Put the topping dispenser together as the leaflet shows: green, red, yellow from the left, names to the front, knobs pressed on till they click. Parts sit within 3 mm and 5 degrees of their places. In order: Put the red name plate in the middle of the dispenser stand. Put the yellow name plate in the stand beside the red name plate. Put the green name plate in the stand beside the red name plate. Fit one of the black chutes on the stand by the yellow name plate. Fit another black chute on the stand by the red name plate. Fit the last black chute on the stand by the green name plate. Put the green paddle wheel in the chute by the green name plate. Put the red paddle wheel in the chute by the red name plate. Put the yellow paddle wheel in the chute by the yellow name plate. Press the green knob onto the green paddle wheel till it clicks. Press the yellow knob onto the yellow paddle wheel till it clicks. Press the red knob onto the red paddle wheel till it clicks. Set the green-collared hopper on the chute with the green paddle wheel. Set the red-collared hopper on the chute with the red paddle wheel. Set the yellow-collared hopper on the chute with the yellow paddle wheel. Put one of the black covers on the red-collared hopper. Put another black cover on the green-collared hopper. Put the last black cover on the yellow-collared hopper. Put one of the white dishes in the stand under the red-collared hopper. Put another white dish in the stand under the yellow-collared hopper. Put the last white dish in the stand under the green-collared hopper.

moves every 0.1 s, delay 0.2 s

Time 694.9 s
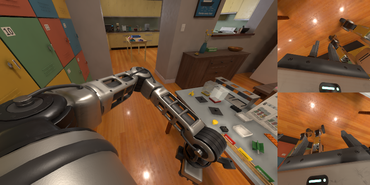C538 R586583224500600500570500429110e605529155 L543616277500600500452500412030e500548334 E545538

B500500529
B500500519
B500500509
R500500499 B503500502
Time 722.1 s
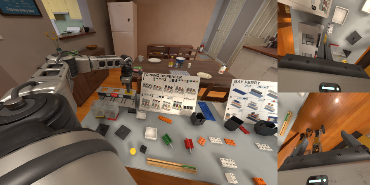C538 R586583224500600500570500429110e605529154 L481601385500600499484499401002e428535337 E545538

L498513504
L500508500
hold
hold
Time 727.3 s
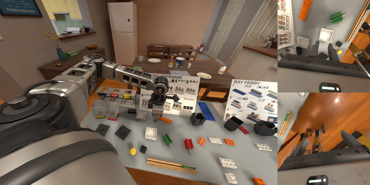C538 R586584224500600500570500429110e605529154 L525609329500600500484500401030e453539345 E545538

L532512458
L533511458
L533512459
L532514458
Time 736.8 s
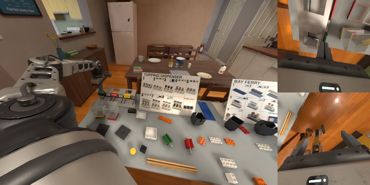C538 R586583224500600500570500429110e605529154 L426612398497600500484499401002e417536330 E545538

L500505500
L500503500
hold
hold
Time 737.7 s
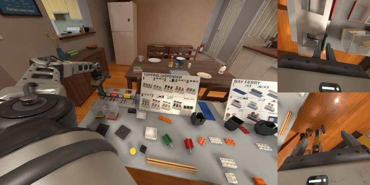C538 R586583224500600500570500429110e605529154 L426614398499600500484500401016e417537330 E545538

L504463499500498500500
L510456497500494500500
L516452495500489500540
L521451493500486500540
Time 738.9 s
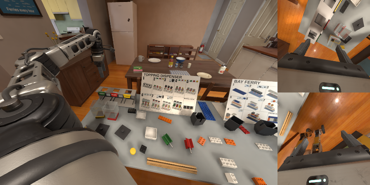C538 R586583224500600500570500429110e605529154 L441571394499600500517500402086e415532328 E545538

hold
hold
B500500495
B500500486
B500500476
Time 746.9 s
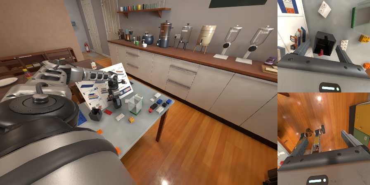C538 R586583224500600500570500429110e605529154 L456629387500600500551500414086e422541333 E545538

hold
L500500500
L500500500500500500460
L500500500500500500460
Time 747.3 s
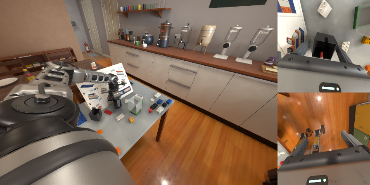C538 R586583224500600500570500429110e605529154 L456632387500600500550500414086e423542333 E545538

L500500500500500500460
L500500500500500500490
L500500500500500499490
L500500500500500499490
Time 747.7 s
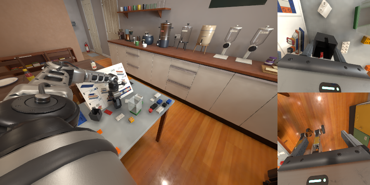C538 R586583224500600500570500429110e605529154 L456632387500600500550500414057e423542333 E545538

hold
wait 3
L500494500
L500486501
L500472501500499500500
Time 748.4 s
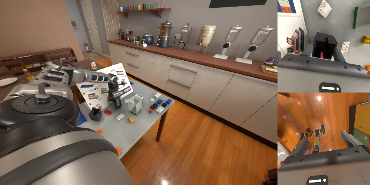C538 R586583224500600500570500429110e605529154 L456632387500600500550499414057e422542333 E545538

L499460502500497500500
L498451505500494500500
L498447507500491500500
L498445508500490501500
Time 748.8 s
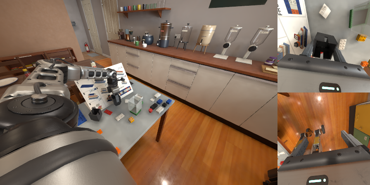C538 R586583224500600500570500429110e605529154 L455620387501600500552500415057e419538331 E545538

L498445508500489501500
L497445508499489500500
L497445508499489500500
L498446508500490500500
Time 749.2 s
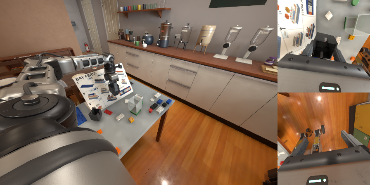C538 R586583224500600500570500429110e605529154 L455597391500600501564500423057e416535330 E545538

Re499500500 L498447508500490500500e511492508
L498450508500490501500e515491509
L498456507500491501500e516490509
L499470505500494500500
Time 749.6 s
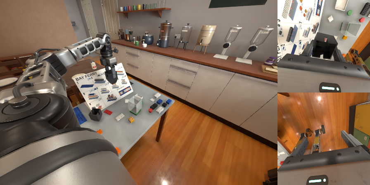C538 R586583224500600500570500429110e605530154 L453573394501600500576499435057e420533332 E545538

L499481503500496500500
L499492501
hold
hold
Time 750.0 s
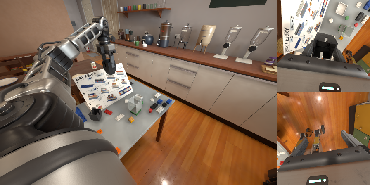C538 R586583224500600500570500429110e605530154 L453559396500600500582500442057e425529335 E545538

L500500500
B499500500
B492500500
B481500501
L499499499 B468500501
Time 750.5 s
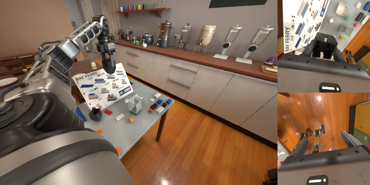C538 R586583224500600500570500429110e605530154 L453558396500600500582500443057e425529335 E545538

B456500501
B447500502
B441500502
B438500502
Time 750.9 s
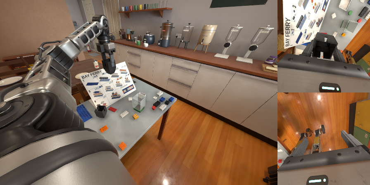C538 R586583224500600500570500429110e602530152 L453558396500600500582500443057e423529333 E545538

B438500502
B441500502
B448500502
B457500502
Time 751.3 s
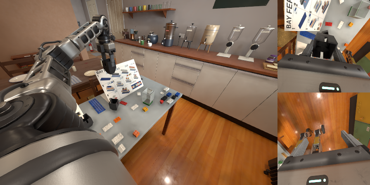C538 R586583224500600500570500429110e602530152 L453558396500600500582500443057e423529333 E545538

B469500501
B481500500
B494500501
B500500507
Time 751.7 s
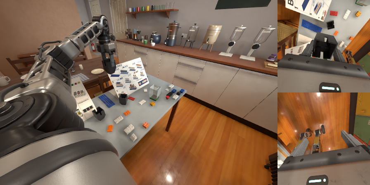C538 R586583224500600500570500429110e605530154 L453558397500600500582500443057e426529336 E545538

B501500516
B500500526
L497499499 B500500536
R500500501 B500500545
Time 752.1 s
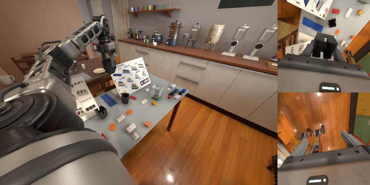C538 R586583224500600500570500429110e604530154 L453558396500600500582500443057e425529335 E545538

L499500500 B499500553
B499500560
B500500566
B500500571
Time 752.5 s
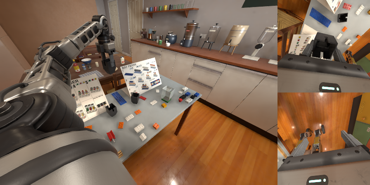C538 R586583224500600500570500429110e605530154 L452558396500600500582500443057e425529335 E545538

B500500575
L499500500 B500500578
B500500580
B500500580
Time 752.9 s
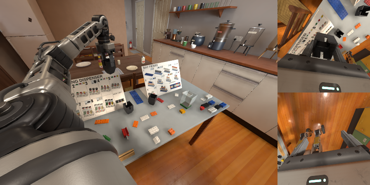C538 R586583224500600500570500429110e605530154 L452558396500600500582500443057e425529335 E545538

B500500579
B500500577
B500500573
B500500568
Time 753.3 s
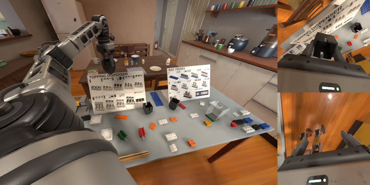C538 R586583224500600500570500429110e605530154 L452558396500600500582500443057e425529335 E545538

R500500500 B500500562
B500500556
L501500500 B500500548
B500500539
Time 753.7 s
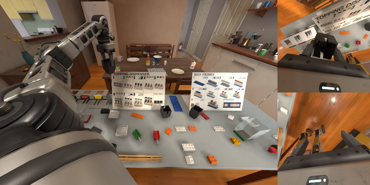C538 R586583224500600500570500429110e605530154 L452558396500600500582500443057e425529335 E545538

B500500530
R500500499 L501500500 B500500520
B500500510
L502499500
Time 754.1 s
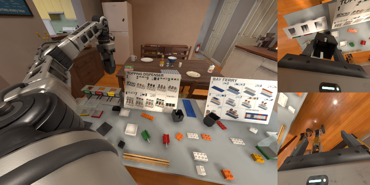C538 R586583224500600500570500429110e605530154 L452558396500600500582500443057e425529335 E545538

hold
hold
hold
L500504501500498500500
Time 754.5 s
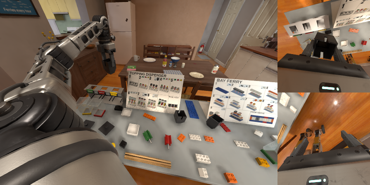C538 R586583224500600500570500429110e605530154 L453558396500600500582500443057e425529335 E545538

L499510503500496500500
L498520505500493500500
L498530508500489500500
L498539510500486500500
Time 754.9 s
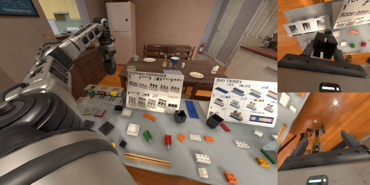C538 R586583224500600500570500429110e605530154 L453560397500600500584500445057e425529335 E545538

L498544512500484500500
L498546512501483500500
L498546512501484500500
L498541509501488500500
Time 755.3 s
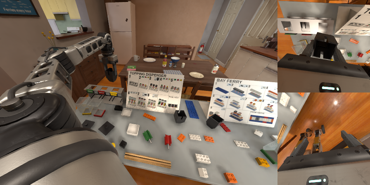C538 R586583224500600500570500429110e605530154 L452576401500600499593500463057e425533336 E545538

L498535506500492500500
L499524503
L500515500
hold
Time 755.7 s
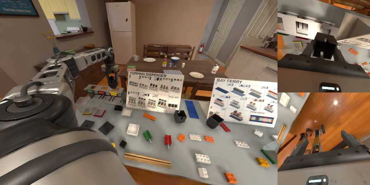C538 R586583224500600500570500429110e605530154 L451595405500600500598500482057e428537337 E545538

L500501500
hold
L500500500
hold
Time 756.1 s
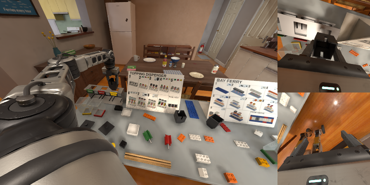C538 R586583224500600500570500429110e605530154 L451598405500600500598500482057e428538337 E545538

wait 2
L501504502
L501509505
L502512506
L502512505
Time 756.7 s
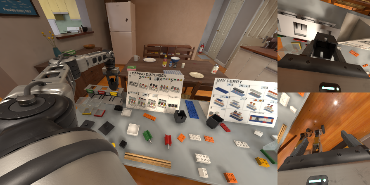C538 R586583224500600500570500429110e605530154 L451599406500600500598500482057e429538337 E545538

L501511503
L500508501
L500507500
L500507500
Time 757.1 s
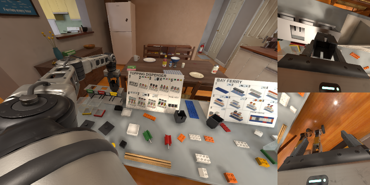C538 R586583224500600500570500429110e605530154 L451604408500600500598500482057e433540339 E545538

L500507500
L500507500
L500506500
L500505500
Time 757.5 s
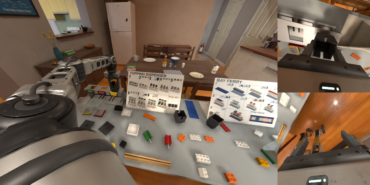C538 R586583224500600500570500429110e605530154 L452607408500600500598500482057e433541339 E545538

L500503500
hold
hold
L500500500500500500513
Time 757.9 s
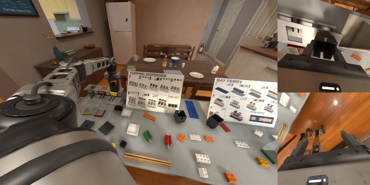C538 R586583224500600500570500429110e605530154 L451609408500600500598500482057e434542339 E545538

L500499500
L500494500
L499487500
L499475500
L501466500
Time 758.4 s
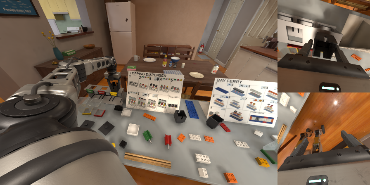C538 R586583224500600500570500429110e605530154 L452608408500600500598500482070e433541339 E545538

L507466497
L514472493501499500500
L526484487502499500500
L538495482503499500516
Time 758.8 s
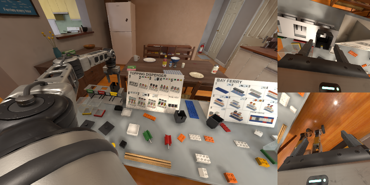C538 R586583224500600500570500429110e605530154 L453596407500600500598500482070e431538339 E545538

L545501479504498500500
L548502478504498499500e500497501
L548503477503499499500
L548503477503499499500
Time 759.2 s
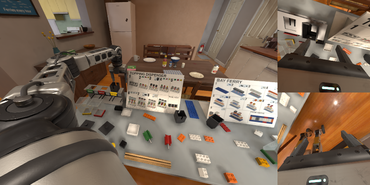C538 R586583224500600500570500429110e605530154 L468592400500600505599501484086e428537337 E545538

L548504477504498499500
L547504477504498499500
L547505477503499499500
L547506478503499499500
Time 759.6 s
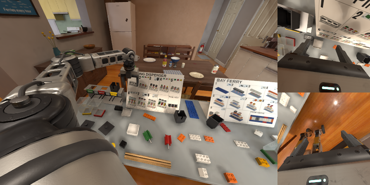C538 R586583224500600500570500429110e605530154 L488593390501599511599501487086e432537339 E545538

L548507478504498500500
L547507477504498500500
L547508477504498499500
L547509477504499499500e537502506
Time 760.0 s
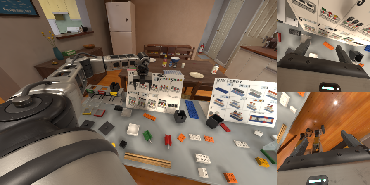C538 R586583224500600500570500429110e605530154 L506595381501599516599501489086e442539343 E545538

L547509477504499499500e539503504
L546509478504498499500
L546511477503498500500
L546512478504499500500
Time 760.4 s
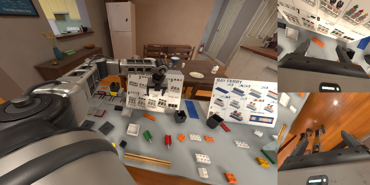C538 R586583224500600500570500429110e605530154 L527599371501598522600501491086e458541345 E545538

L546512478504499499500
L546513477504499499500
L545513477504499499500
L543513479504498499500
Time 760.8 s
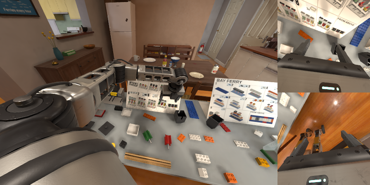C538 R586583224500600500570500429110e605530154 L550604360501596528600501494086e478545343 E545538

L536516484503499499500
L526518490502499499500
L513517496
L504514500501500500500
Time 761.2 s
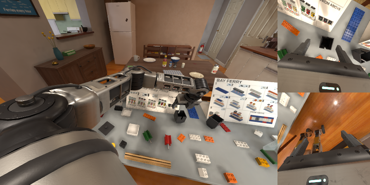C538 R586583224500600500570500429110e605530154 L568611351501594533600500496086e496549336 E545538

L500508501
hold
hold
hold
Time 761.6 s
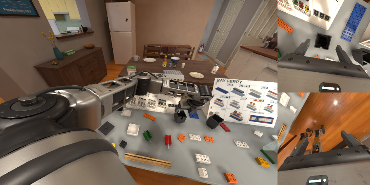C538 R586583224500600500570500429110e605530154 L572617350501594534600500497086e500552332 E545538

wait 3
L499505501
L499511502
L499519503500501500500
L499524504
L499525504
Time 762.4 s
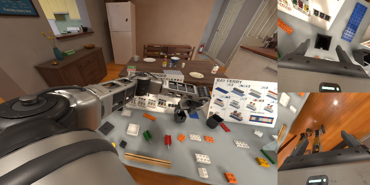C538 R586583224500600500570500429110e605530154 L571619351501594534600500497086e500553332 E545538

L500521504
L500516503
L500510502
L500505500
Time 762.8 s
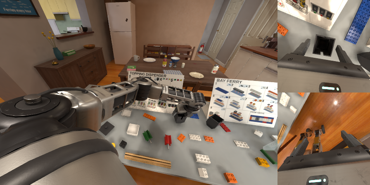C538 R586583224500600500570500429110e605530154 L571629353501594534600500496086e501557330 E545538

L500502500
hold
L500500500500500500460
L500500500500500500460
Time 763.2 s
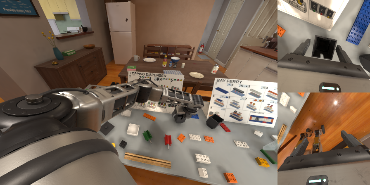C538 R586583224500600500570500429110e605530154 L571632353501594534600500496086e502559329 E545538

L500499500500500500460
L500499500500500500490
L500500500500500500490
L500500500500500500490
hold
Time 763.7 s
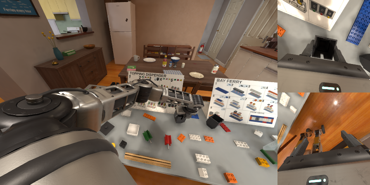C538 R586583224500600500570500429110e605530154 L571632353501594534600500496057e502559329 E545538

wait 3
L500494500
L499486501
L493476503
L485471506
L471473511500501500500
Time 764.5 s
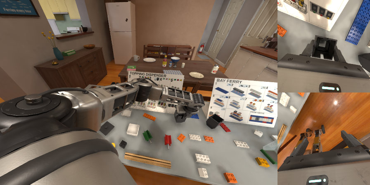C538 R586583224500600500570500429110e605530154 L571629353501594534600500496057e501557330 E545538

L458478516
L451481518499501500500e450484522
L450482518499501500500
L450482519500501500500
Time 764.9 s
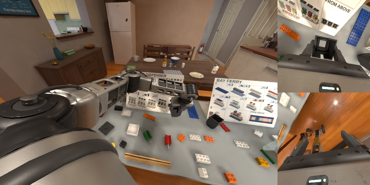C538 R586583224500600500570500429110e605530154 L562619357502594535600500495057e487551339 E545538

L450482519500501501500
L451482519500502501500
L451482519
L451482519499501500500
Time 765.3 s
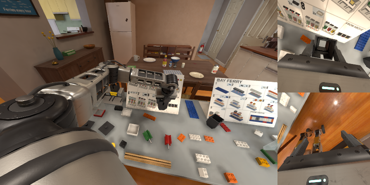C538 R586583224500600500570500429110e605530154 L537609366503594535600500493057e465545344 E545538

L451483518499501500500
L451482518500501500500
L451481518
L451480518500501501500
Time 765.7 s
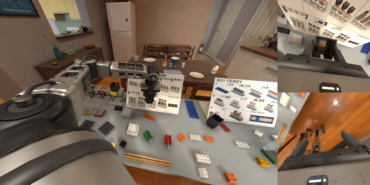C538 R586583224500600500570500429110e605530154 L519602373504594534600500491057e444540343 E545538

L452478519500502501500
L453477518
L453477518500501500500
L452477518500501500500
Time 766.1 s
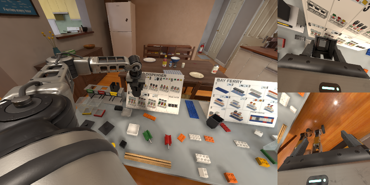C538 R586583224500600500570500429110e605530154 L495592382504594534599500488057e426536336 E545538

L452478518500501500500
L451482518500501500500
L450487519500501500500
L449493520500501500500
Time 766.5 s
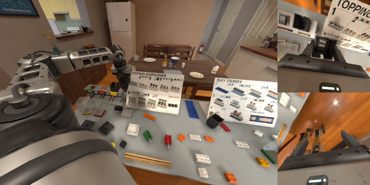C538 R586583224500600500570500429110e605530154 L476583389505594534599500487057e414533328 E545538

L448500520500502501500
L448506519
Re501500500 L449511519501501500500e493502492
L451516518501501500500
